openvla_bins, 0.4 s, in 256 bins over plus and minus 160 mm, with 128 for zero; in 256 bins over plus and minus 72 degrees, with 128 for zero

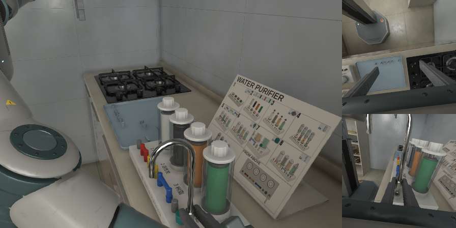R 42 210 559, -32 -12 94, 94 -15 30, 21. L -401 -434 1186, 1 91 41, -37 -37 85, 128. Base. Camera 532, -1 -91 -40

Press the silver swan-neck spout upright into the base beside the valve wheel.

127 135 131 128 127 128 1 128 128 128 128 128 128 255 128 128 128
